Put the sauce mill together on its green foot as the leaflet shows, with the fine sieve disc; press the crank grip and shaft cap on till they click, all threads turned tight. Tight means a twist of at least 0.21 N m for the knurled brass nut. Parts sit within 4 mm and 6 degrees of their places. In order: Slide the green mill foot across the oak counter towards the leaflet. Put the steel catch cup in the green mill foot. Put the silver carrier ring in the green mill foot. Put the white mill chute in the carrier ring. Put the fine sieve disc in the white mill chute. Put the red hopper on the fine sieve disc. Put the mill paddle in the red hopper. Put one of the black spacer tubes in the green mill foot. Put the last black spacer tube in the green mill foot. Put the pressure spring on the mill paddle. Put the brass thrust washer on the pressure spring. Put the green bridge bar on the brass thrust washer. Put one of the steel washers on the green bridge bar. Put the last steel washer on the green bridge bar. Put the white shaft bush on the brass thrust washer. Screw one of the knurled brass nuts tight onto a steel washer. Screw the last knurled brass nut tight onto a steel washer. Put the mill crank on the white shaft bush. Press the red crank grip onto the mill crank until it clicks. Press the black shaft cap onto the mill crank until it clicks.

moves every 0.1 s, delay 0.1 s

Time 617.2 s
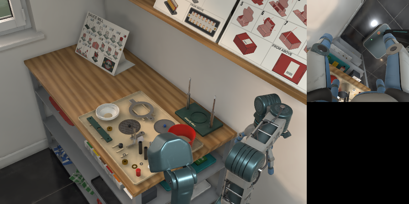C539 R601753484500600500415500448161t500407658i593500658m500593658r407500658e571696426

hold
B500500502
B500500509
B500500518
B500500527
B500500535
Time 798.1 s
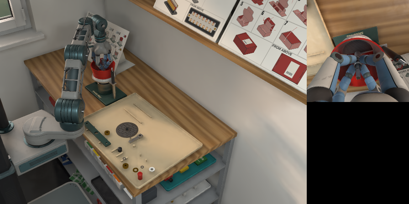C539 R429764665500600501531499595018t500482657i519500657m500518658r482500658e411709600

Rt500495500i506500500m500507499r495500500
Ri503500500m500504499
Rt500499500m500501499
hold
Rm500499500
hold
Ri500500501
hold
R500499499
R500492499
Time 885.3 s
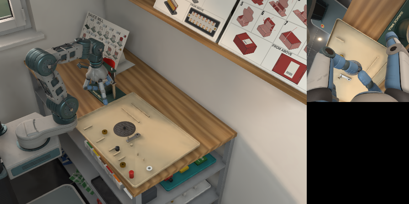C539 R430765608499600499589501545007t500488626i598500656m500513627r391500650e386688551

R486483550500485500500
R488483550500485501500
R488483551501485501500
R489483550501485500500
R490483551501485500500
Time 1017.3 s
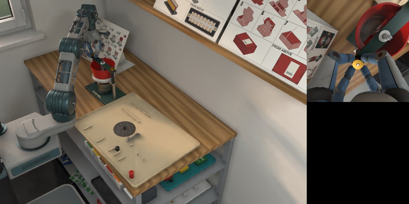C539 R415756683500600500420500440027t500477657i524500657m500523658r477500658e402708614

R500500500500513500500t500504500i496500500m500500499r500500499
R501500500500534500500t500499500i495500500r500500499
R500500500500549500500t500505497i492500496m500489495r511500495
R500500500500554500500t500510495i484500492m500479491r521500491
R500500501500555500500t500516492i478500487m500473486r527500486
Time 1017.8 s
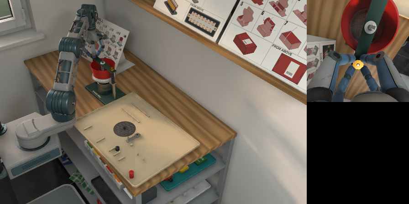C539 R415756683500600500401500488024t500479657i521500657m500523657r478500657e402707614

R500499500500555500500t500514493
R500499500500555500500i478500487
R500499501500554500500m500475487r524500487e499501500
R500499501500554500500
R501499501500555500500
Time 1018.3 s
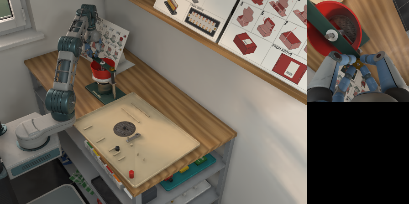C539 R414756683500600500437500577022t500481656i520500657m500521657r480500657e401706614

R501499501500555500500e499498500
R501499501500554500500
R501499501500554500500e498499500
R501499501500555499500
R501499501500555499500e499497499
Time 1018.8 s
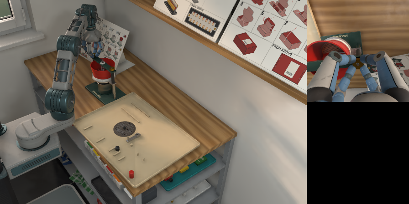C539 R414756683500600499531501595022t500480656i520500657m500521657r480500657e400705614

R501499501500555500500
R502499501501555500500e496496500
R502499501501555500500
R502498501500554500500
R502499501500555500500e491493502
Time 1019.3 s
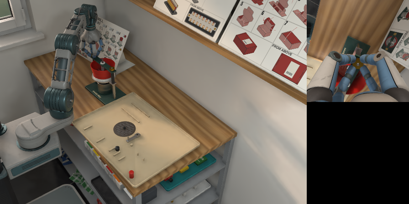C539 R414756683499600500597501525022t500480656i520500657m500521657r480500657e398702614

R502499500500555499500
R502498500501555499500
R502499500501555499500
R501499500501555499500
R501499500500544500500
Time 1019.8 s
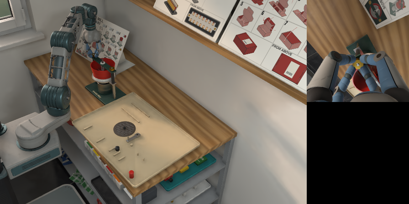C539 R414756683500600500574500433022t500480656i520500657m500521658r479500658e393700616

R501499499500523500500
hold
hold
R502499499500515499500t500516492i474500485m499471483r529500483
R502499499500527499500t500518490i471500482m499467480r532500480
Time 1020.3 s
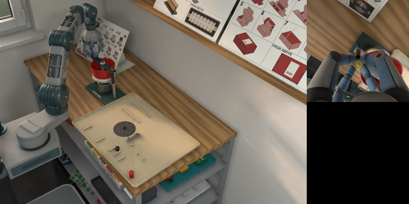C539 R414756683499600500550500413023t500480656i520500657m500522658r479500658e391700618

R501499499501521500500t500519490r534500479
R500499499501509500500m499468480r535500478
Rm499468480
hold
Rt500514493i479500488m499476486r526500485
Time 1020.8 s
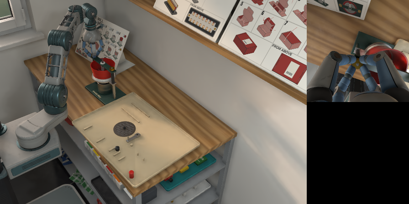C539 R415756683500600500527500404021t500480656i519500656m500520657r479500658e389701620

R500499500500499500500t500505498i492500496m500491496r509500496
Rt500499500i501500500m500501500r499500500
R500499500500499500500t500497500i503500500m500503500r497500500
R500499500500495500500t500496500i504500500m500504500r496500500
R500500500500476500500
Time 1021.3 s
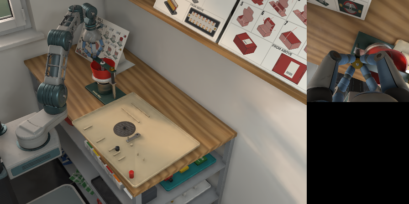C539 R415756683500600500530500404027t500478657i521500656m500523658r476500658e389700620

R500500499500456500500t500499500
R501500499500446500500t500499500i502500500m500502499
R500499500500444500500i502500501m500501500
R500499501500444500500e514502491
R500498500500445501500t500499500r500500499
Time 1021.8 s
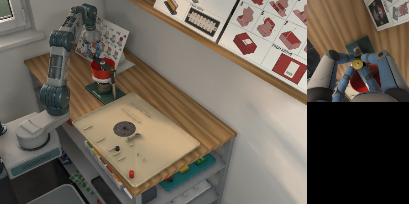C539 R414757683500600500591499459032t500475657i525500657m500526657r474500658e392699616

R502497500500445501500t500499501i501500500e517508495
R501497502500445500500m500501500
R502499501500445500500i501500500e511509501
R501500500500444500500e505506501
R499501500500444501500e500504501
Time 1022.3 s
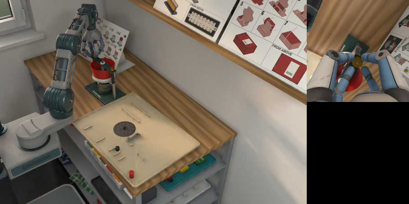C539 R415756683500600500583500556033t500474658i526500657m500526657r474500657e400702614

R499500500500444501500
R500500500500444500500
R501500500500444500500t500499500e503503500
R501500500500444500500
R499500500500447500500
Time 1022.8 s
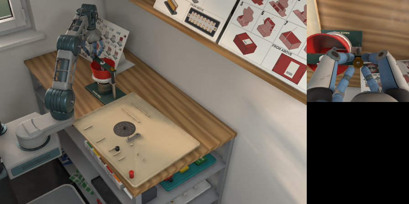C539 R415756683500600500494500600034t500474658i526500657m500526657r474500657e400704614

R499500499500467500500e501503500
R500500500500488500500
hold
R500500500500500500500
hold
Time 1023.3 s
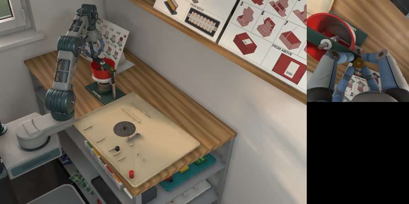C539 R415756683500600500456500590034t500473658i526500657m500526657r474500657e401705614

hold
R501500500500501500500t500505500i496500500m500495500r504500500
hold
R500500500500501500500t500505500i496500500r504500500
R500500500500505500500t500506500i501500500m500495500r505500500
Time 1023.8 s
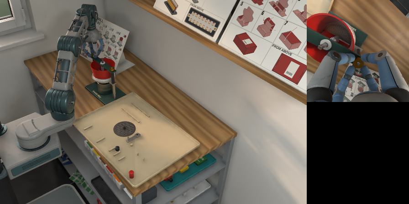C539 R415756683500600500456500590027t500477658i524500658m500523658r477500657e401705614

R500500500500522500500t500501500m500500499
R500500500500539500500m500500499r505500500
R499500500500548500500r505500500e498497499
R499499500500549500500t500507498i494500498m500493498r505500498
R500500499500550500500t500513494i485500493m500484493r514500492e497496499
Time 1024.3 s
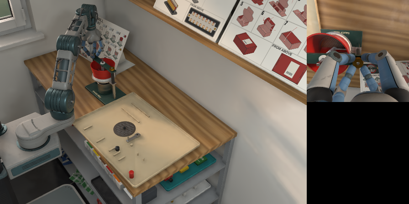C539 R415756683500600500512500599026t500477658i525500658m500523657r480500658e400704613

R499500500500547500500t500518491i476500488m500476488r522500486
R498499501500529500500t500518491i474500487m500476488r522500487
R499499501500511500500i477500488r520500488
Ri479500489r521500488
Rm500477487
